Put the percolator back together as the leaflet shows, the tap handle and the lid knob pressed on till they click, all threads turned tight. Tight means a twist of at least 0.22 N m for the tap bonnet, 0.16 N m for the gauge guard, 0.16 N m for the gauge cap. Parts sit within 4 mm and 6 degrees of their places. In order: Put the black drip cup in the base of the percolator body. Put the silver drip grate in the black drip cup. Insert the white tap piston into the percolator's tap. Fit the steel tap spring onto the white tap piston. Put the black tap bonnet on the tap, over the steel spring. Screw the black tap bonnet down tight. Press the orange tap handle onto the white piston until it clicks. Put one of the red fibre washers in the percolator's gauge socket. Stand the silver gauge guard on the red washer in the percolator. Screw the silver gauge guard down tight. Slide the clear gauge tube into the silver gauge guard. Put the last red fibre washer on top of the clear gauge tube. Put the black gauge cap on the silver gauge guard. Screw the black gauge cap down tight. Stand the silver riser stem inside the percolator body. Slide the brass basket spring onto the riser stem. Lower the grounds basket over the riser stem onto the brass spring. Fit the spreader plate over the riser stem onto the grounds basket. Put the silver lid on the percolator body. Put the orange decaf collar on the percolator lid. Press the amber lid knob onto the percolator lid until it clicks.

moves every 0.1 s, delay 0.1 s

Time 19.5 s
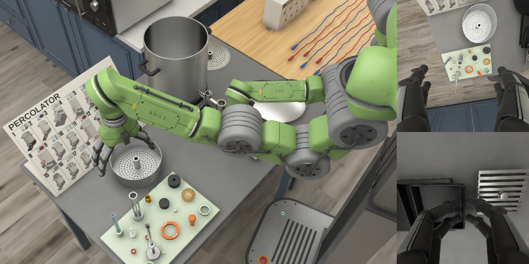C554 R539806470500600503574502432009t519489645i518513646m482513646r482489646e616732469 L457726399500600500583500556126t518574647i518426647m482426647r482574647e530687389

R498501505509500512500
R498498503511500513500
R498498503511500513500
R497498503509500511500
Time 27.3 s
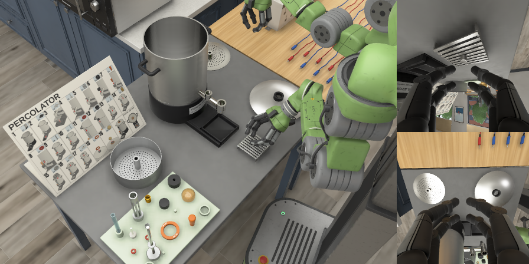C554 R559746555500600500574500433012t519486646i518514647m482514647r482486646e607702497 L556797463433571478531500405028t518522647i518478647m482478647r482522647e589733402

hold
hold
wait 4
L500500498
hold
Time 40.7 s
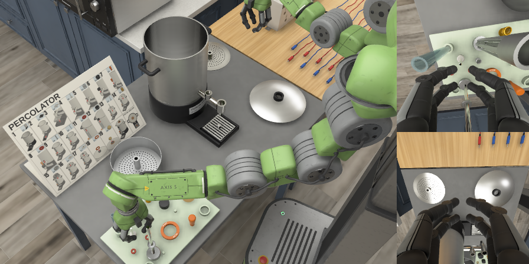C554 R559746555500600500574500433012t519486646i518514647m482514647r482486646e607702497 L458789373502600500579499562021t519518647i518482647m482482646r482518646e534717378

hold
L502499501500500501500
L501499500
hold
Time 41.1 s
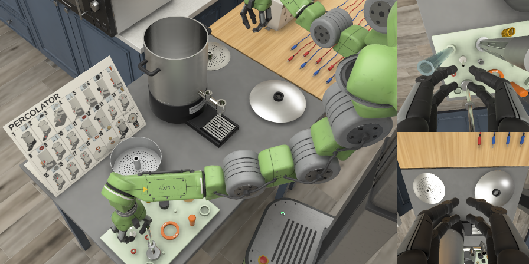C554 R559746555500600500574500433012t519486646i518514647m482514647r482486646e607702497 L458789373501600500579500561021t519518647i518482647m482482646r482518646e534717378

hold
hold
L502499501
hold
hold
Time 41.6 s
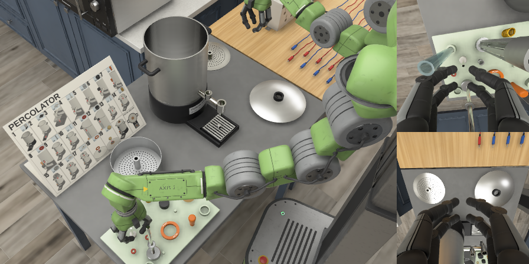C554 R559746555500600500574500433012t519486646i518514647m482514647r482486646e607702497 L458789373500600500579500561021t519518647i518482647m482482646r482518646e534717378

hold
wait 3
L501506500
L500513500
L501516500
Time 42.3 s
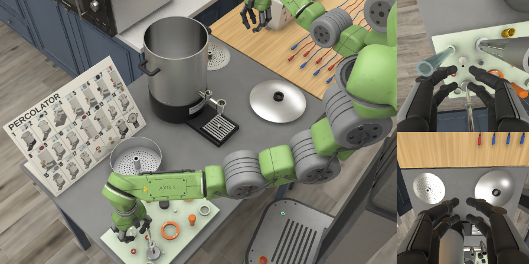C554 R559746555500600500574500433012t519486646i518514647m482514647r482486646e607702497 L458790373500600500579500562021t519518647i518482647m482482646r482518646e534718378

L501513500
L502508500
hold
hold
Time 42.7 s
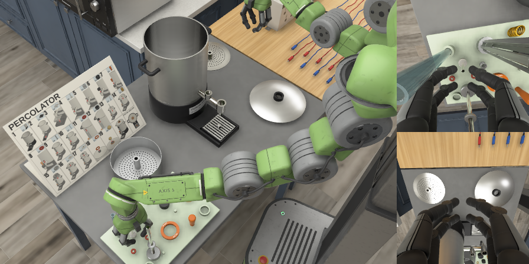C554 R559746555500600500574500433012t519486646i518514647m482514647r482486646e607702497 L458796373501600500579500562021t519518647i518482647m482482646r482518646e533719378

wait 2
Lt500495500i500505500m500504500r500496500
hold
Lt500495500i500505500m500504500r500496500
Lt500495500i500505500m500504500r500496500
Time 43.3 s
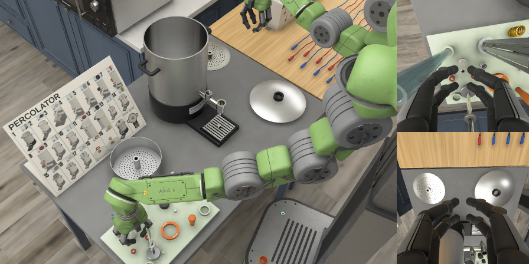C554 R559746555500600500574500433012t519486646i518514647m482514647r482486646e607702497 L458796373500600500579500561014t519514647i518485647m482485646r482515646e533719378

Lt500495500i500505500m500504500r500496500
Lt500495500i500505500m500504500r500496500
Lt500495500i500505500m500504500r500496500
Lt500500499i500500499m500504500r500496500
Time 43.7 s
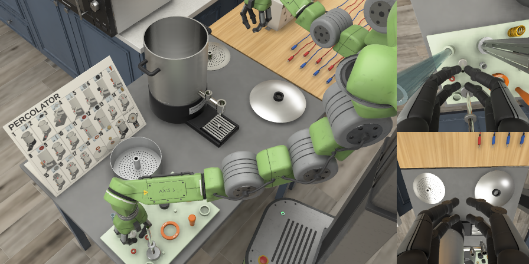C554 R559746555500600500574500433012t519486646i518514647m482514647r482486646e607702497 L458796373500600500579500561004t519509647i518489647m482489646r482511646e533719378

Lt500501499i500500499m500504500r500496500
Lm500504500r500496500
Lt500493498i500509497m500506497r500494497
Lt500488495i500517493m500513493r500487493
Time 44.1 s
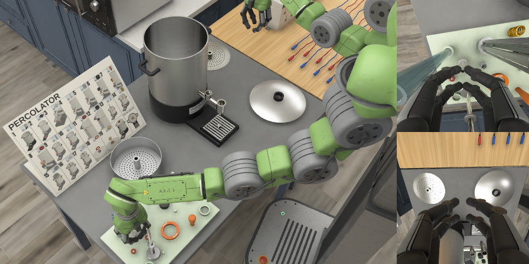C554 R559746555500600500574500433012t519486646i518514647m482514647r482486646e607702497 L458796373500600500579500561005t519510646i518489647m482493647r482507647e533719378

Lt500485494i500522490m500518490r500482490
Lm500517491
Lt500486493i500520490
Lr500484491
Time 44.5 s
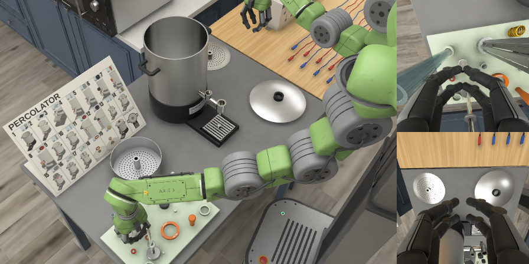C554 R559746555500600500574500433012t519486646i518514647m482514647r482486646e607702497 L458796373500600500579500561000t519507646i518491646m482495645r482505645e533719378

hold
hold
L501492500
L503485501
L510481505
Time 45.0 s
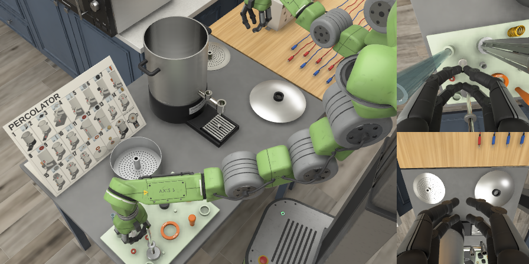C554 R559746555500600500574500433012t519486646i518514647m482514647r482486646e607702497 L458795373500600500579500561000t519507646i518491646m482495645r482505645e534718378

L520482511
L530480519501501500500
L538479526500503500500e536511510
L542479533500504500500
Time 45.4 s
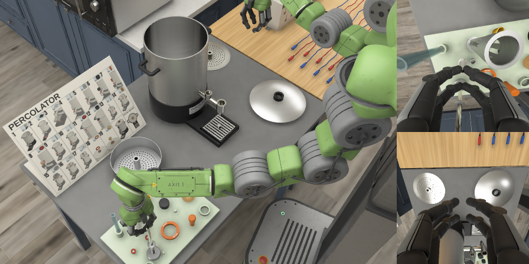C554 R559746555500600500574500433012t519486646i518514647m482514647r482486646e607702497 L464787378500600500579500561000t519507646i518491646m482495645r482505645e542720380

L541480537500505499500
L538481541500506498500
L534481544500507498500
L531482547501507499500
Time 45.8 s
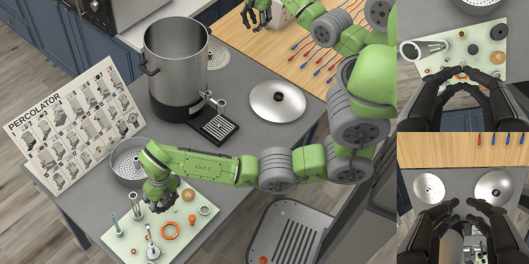C554 R559746555500600500574500433012t519486646i518514647m482514647r482486646e607702497 L480779392499600499583501555000t519507646i518491646m482495645r482505645e557722385

L528482548501508499500
L527482549501509499500
L526481550501509499500e506492511
L527480550501509499500e504493512
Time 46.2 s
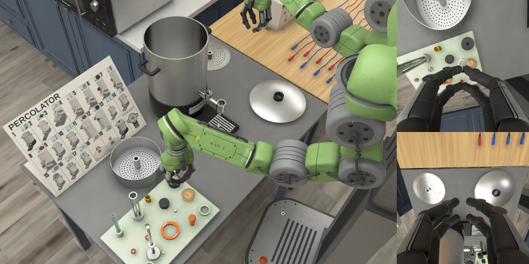C554 R559746555500600500574500433012t519486646i518514647m482514647r482486646e607702497 L491772412499600500589501546000t519507646i518491646m482495645r482505645e565720388

L527480549500509499500
L528480549501509499500
L529482548501509499500
L529482548501509499500
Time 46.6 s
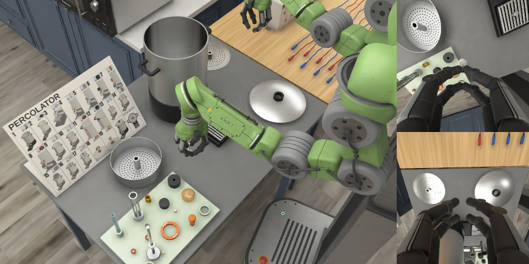C554 R559746555500600500574500433012t519486646i518514647m482514647r482486646e607702497 L502764432499600500594501534000t519507646i518491646m482495645r482505645e567716393

L529483548500508499500
L529485549500507499500e498491520
L529487550501507499500
L528490549501506499500
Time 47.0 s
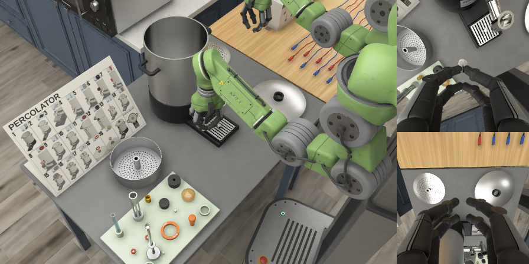C554 R559746555500600500574500433012t519486646i518514647m482514647r482486646e607702497 L514757452499600499597501523000t519507646i518491646m482495645r482505645e568711400

L526492547501505500500
L523496540501504500500
L518499532501503500500
L512503520
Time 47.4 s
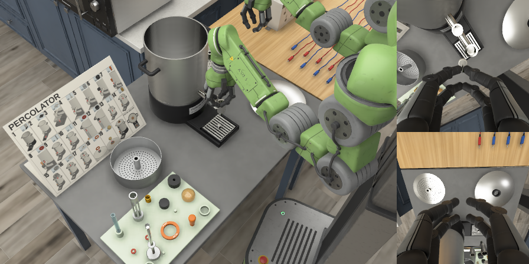C554 R559746555500600500574500433012t519486646i518514647m482514647r482486646e607702497 L524754472499600499599501516000t519507646i518491646m482495645r482505645e567708409

L506505510
L502505501
hold
hold
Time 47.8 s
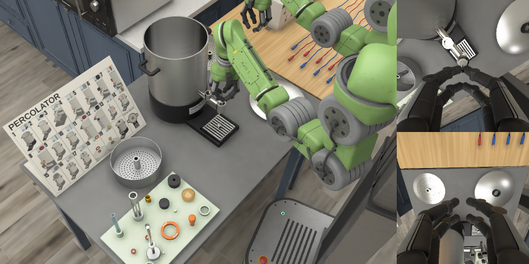C554 R559746555500600500574500433012t519486646i518514647m482514647r482486646e607702497 L527756478500600500599500514000t519507646i518491646m482495645r482505645e567708413

hold
hold
hold
hold
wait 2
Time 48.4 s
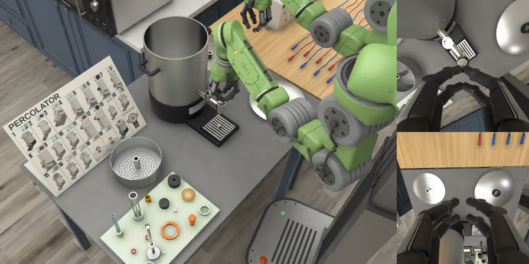C554 R559746555500600500574500433012t519486646i518514647m482514647r482486646e607702497 L527756478500600500599500514000t519507646i518491646m482495645r482505645e567708413

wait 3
L501501498
L501502497
L501504497500501499500
L501505498
L501505499
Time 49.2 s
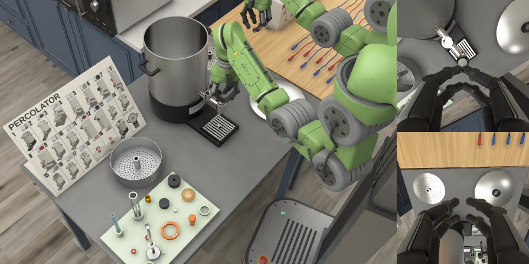C554 R559746555500600500574500433012t519486646i518514647m482514647r482486646e607702497 L527757477500600500599500514000t519507646i518491646m482495645r482505645e567708412

L501505499
L500505499
L500506498
L500505498
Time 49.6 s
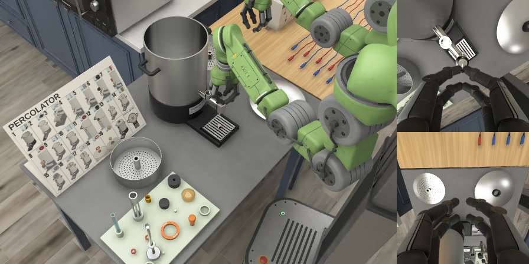C554 R559746555500600500574500433012t519486646i518514647m482514647r482486646e607702497 L527759477501600500599499513000t519507646i518491646m482495645r482505645e567709412

Re499499501 L501505498e500507500
L501505499
L501506499
L500505499
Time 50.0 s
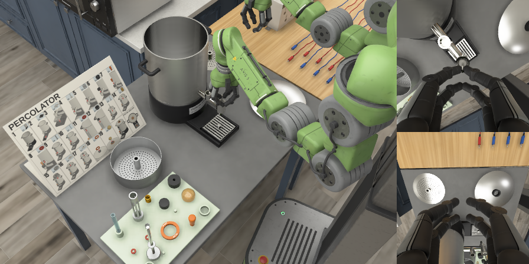C554 R559746555500600500574500433012t519486646i518514647m482514647r482486646e607702497 L528762477501600500599499513000t519507646i518491646m482495645r482505645e567712412

L500505498
L500504498
hold
hold
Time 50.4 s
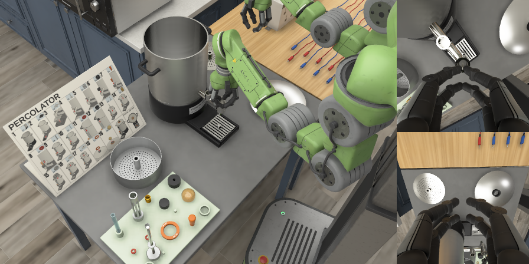C554 R559746555500600500574500433012t519486646i518514647m482514647r482486646e607702497 L527764477501600500599499514000t519507646i518491646m482495645r482505645e567713412

hold
Lt500493497i500511496m500509496r500492496
Lt499500500i500501500m500501500r500499500
Lt500501500i500499500m500499500r500501500
Lt500501500i500499500m500498500r500501500
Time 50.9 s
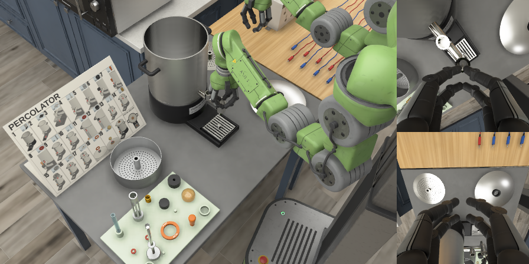C554 R559746555500600500574500433012t519486646i518514647m482514647r482486646e607702497 L527764477501600500599499513002t519508647i518490647m482494646r482506646e567713412

Lt500502499i500498499m500498499r500502499
Lt500502499i500498499m500498499r500502499
Lt500504500i500496500m500497500r500503500
Li500498500m500496501r500504501
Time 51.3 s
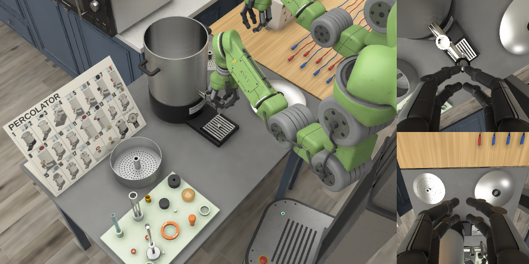C554 R559746555500600500574500433012t519486646i518514647m482514647r482486646e607702497 L527764477501600500599499513006t518510646i518488646m482492645r482508645e567713412

Lm500496501r500504501
Lm500497501
Lr500502501
Lm500498500
Lm500499500
Lr500501500
hold
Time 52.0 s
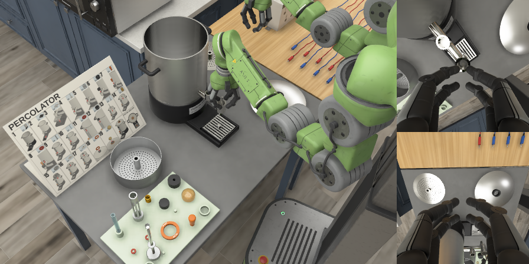C554 R559746555500600500574500433012t519486646i518514647m482514647r482486646e607702497 L527764477501600500599499513011t518514647i518486646m482486646r482514647e567713412

L501495499
L501488499
L500485496
L498487492501499500500
L495493483501496500500t500506500i500494500m500494500r500505500
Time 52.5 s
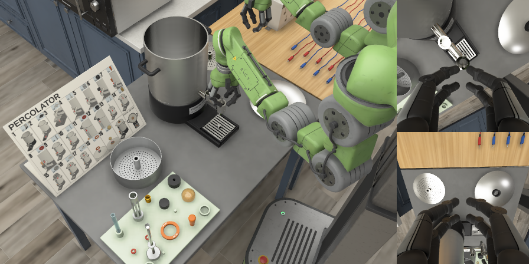C554 R559746555500600500574500433012t519486646i518514647m482514647r482486646e607702497 L527761477500600500599500513011t518514647i518486646m482486646r482514647e567711412

L490499473501494501500t500509500i500491500m500491500r500509500
L486505463501492501500
L481509456502489500500
L478512451503487500500
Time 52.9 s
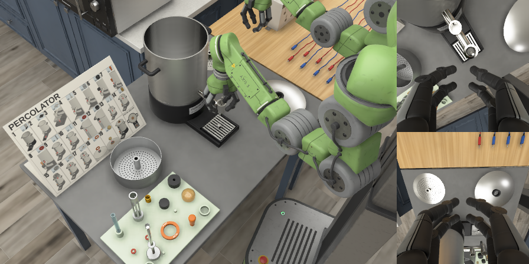C554 R559746555500600500574500433012t519486646i518514647m482514647r482486646e607702497 L524760468499600502598500521026t518521647i518479646m482479646r482521647e569712405

L476514451503485501500
L475515452503483502500
L474516454503482502500
L474517457503481503500
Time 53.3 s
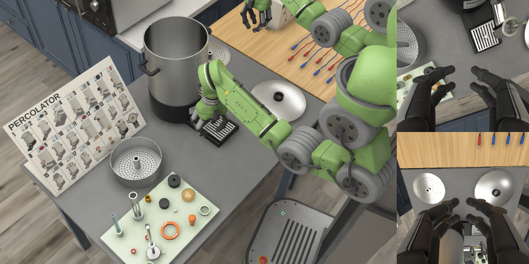C554 R559746555500600500574500433012t519486646i518514647m482514647r482486646e607702497 L514765448498600507591499541029t518522647i518477646m482478646r482523647e572716394

L475517460503481503500
L475518461503481503500
L476518462502481503500
L477518462502481504500
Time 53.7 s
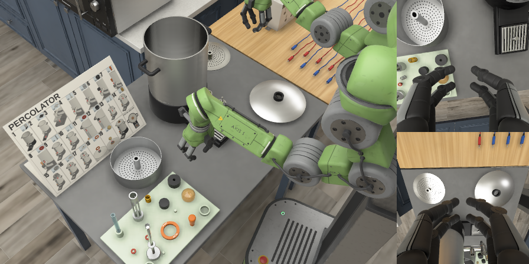C554 R559746555500600500574500433012t519486646i518514647m482514647r482486646e607702497 L503773432493599510577499563029t518522647i518477646m482477646r482523647e575720388

L477518463502481504500
L477519462502481504500
L476519460502482505500
L474520458502482505500
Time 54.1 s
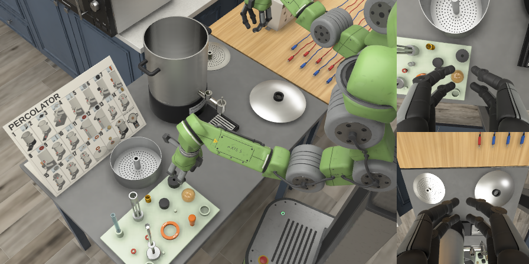C554 R559746555500600500574500433012t519486646i518514647m482514647r482486646e607702497 L493780416486598511558499582029t518522647i518477646m482477646r482523647e575723385

L473520457501483505500
L472521457501484504500
L471521457501485504500
L472521459500487504500
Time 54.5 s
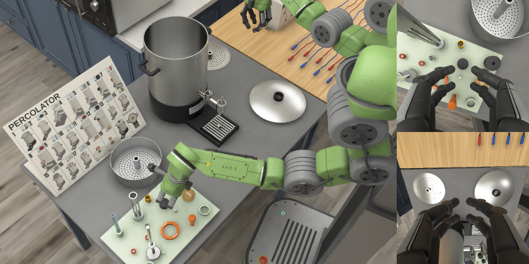C554 R559746555500600500574500433012t519486646i518514647m482514647r482486646e607702497 L482789399478597509536499593029t518522647i518477646m482477646r482523647e572726383

L476520465500490503500
L482519474500493503500
L489517484
L495512492499498501500
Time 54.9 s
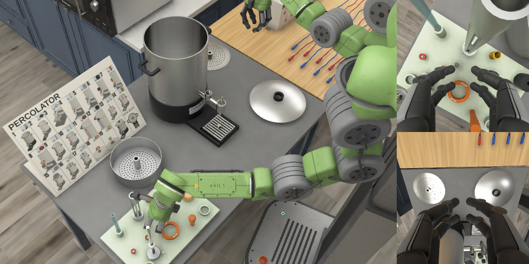C554 R559746555500600500574500433012t519486646i518514647m482514647r482486646e607702497 L472797385474596507522499598029t518522647i518477646m482477646r482523647e565728381

hold
hold
L501500501
hold
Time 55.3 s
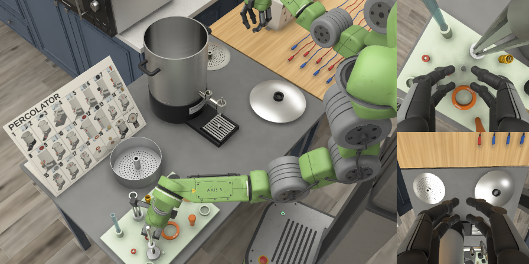C554 R559746555500600500574500433012t519486646i518514647m482514647r482486646e607702497 L470801382473596505520500598029t518522647i518477646m482477646r482523647e564728381

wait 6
L501499500
hold
hold
hold
hold
hold
L501506500
L501512500
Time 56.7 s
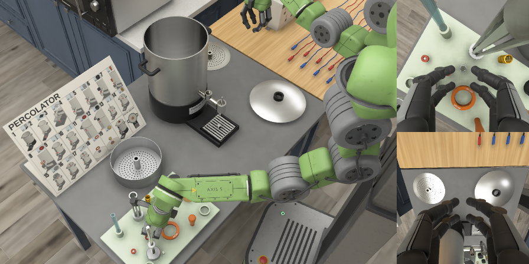C554 R559746555500600500574500433012t519486646i518514647m482514647r482486646e607702497 L470801383473596505520500598029t518522647i518477646m482477646r482523647e564728381

L501514500500501500500
L500510499
L501507499
hold
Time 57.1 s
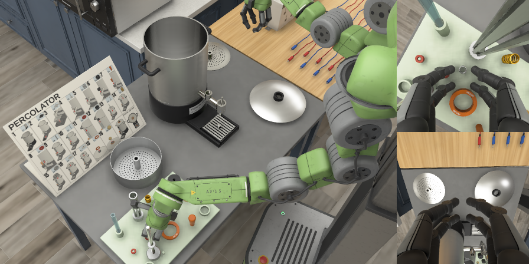C554 R559746555500600500574500433012t519486646i518514647m482514647r482486646e607702497 L470805383473596506521500598029t518522647i518477646m482478646r482523646e563729381

Lt500495500i500505500m500504501r500496501
hold
Lt500495500i500505500
Lt500495500i500505500m500505500r500495500
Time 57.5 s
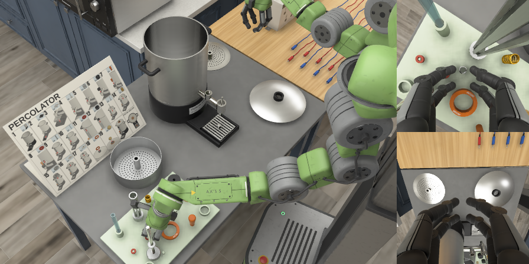C554 R559746555500600500574500433012t519486646i518514647m482514647r482486646e607702497 L470805383473596506521500598022t518519647i518480647m482479647r482522647e562729381

Lt500495500i500505500m500506500r500495500
Lt500495500i500505500r500495500
Lt500495500i500505500m500505500r500495500
Lt500500499i500500499m500505500r500495500
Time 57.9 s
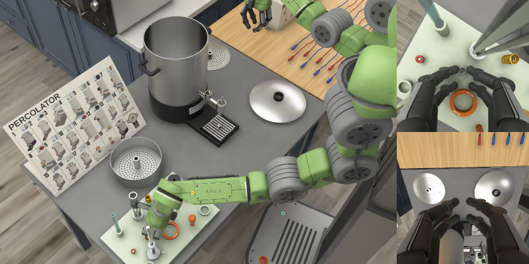C554 R559746555500600500574500433012t519486646i518514647m482514647r482486646e607702497 L470805383473596506521500598012t518513647i518485647m482484647r482519646e562729381

Lt500500499i500500499m500505500r500495500
Lm500505500r500495500
Lm500504500
Li500499500m500504500r500496500
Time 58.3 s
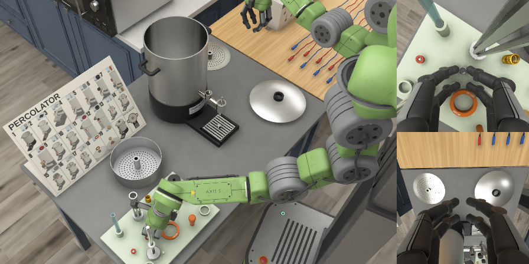C554 R559746555500600500574500433012t519486646i518514647m482514647r482486646e607702497 L470805383473596506521500598013t518513646i518485646m482488646r482514646e562729381

Lm500504500r500496500
hold
Lm500504501r500497501
Lr500497501
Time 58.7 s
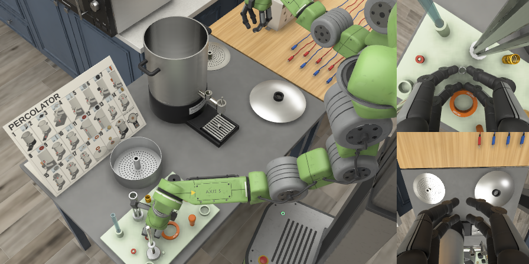C554 R559746555500600500574500433012t519486646i518514647m482514647r482486646e607702497 L470805383473596505521500598013t518513646i518484646m482493646r482510646e562729381

Lr500497501
Lr500495500
Li500502500m500502499r500498499
Lt500496499i500507498m500508497r500493497
Lt500492497i500512496m500513494r500489495
Lt500491497i500512495m500514494r500487494
Lt500492497
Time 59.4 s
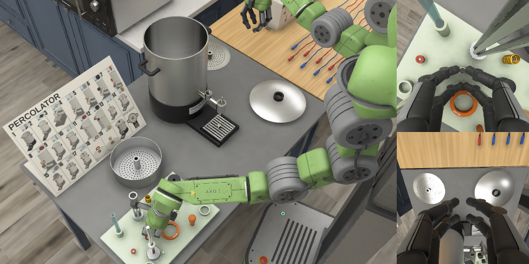C554 R559746555500600500574500433012t519486646i518514647m482514647r482486646e607702497 L470805383473596505521500598008t519511646i518487646m482496646r482507646e562729381

Lt500496499i500506498m500508497r500492497
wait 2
L503496500
L503486501
L503476504
L506471510500502501500t500497499i500504499m500510496r500490496
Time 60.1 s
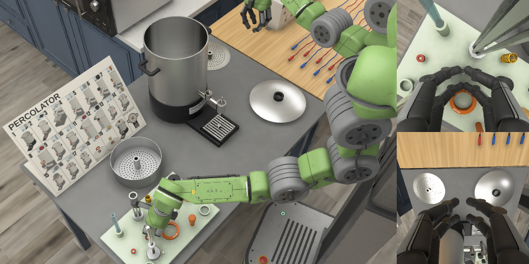C554 R559746555500600500574500433012t519486646i518514647m482514647r482486646e607702497 L470803383473596506521500598002t519508645i518491644m482496646r482508646e563729381

L514471523500505500500t500497499i500505499m500511495r500488496
L515478527501505500500t500499502i500499503m500500501r500496501
L509489516t500499502i500500503m500500501
L503497505500501499500t500498501i500501501m500501499
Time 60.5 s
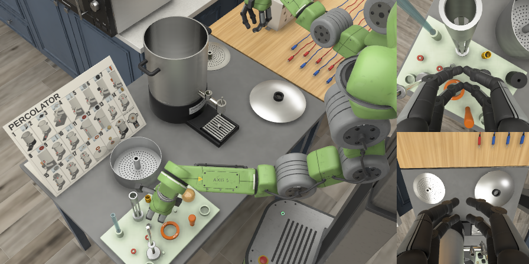C554 R559746555500600500574500433012t519486646i518514647m482514647r482486646e607702497 L474792391473596507526500597000t519507645i518493645m482495647r482507647e569727382

L500500500500501499500t500499500i500502500r500496498
Lt500496498i500506498m500508496r500491496
Lt500493496i500510495m500513494r500487493
Lt500491496i500512494m500515493r500485493
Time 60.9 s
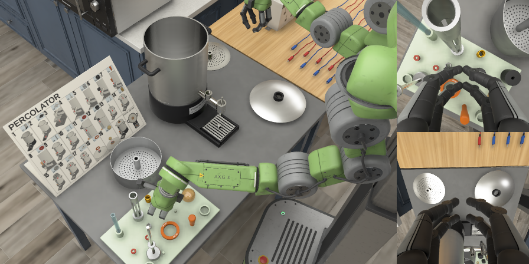C554 R559746555500600500574500433012t519486646i518514647m482514647r482486646e607702497 L475792392473596507527500596000t519506647i518493647m482494647r482506648e569726383

Lt500497499i500504498m500507497r500493497
L500494498t500500499i500501499m500503498r500497498
L499487496500500499500t500507500i500494500m500494499r500506499
L497484492499499496500t500513500i500488500m500487499r500514499
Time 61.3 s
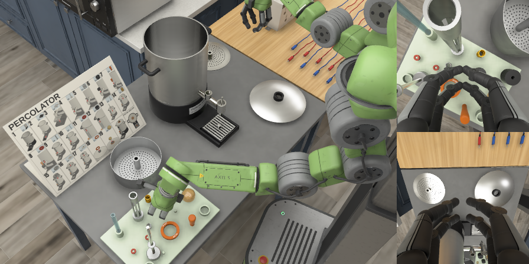C554 R559746555500600500574500433012t519486646i518514647m482514647r482486646e607702497 L475791392473596507527500596000t519506646i518493646m482494647r482506647e569726383

L496488490498498492500t500513501i500487501m500486500r500514500
L494494488497498489500
L493499486496498486500
L493505485496497484500t500501500
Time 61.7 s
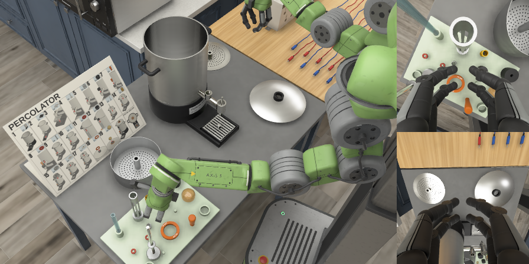C554 R559746555500600500574500433012t519486646i518514647m482514647r482486646e607702497 L473786388482598505525500597023t519519647i518481647m482481647r482519647e562723382

L492510485496497485500m500501500
L495516489497498488500m500501500
L498521495498498491500
L501522499498499494500r500499500
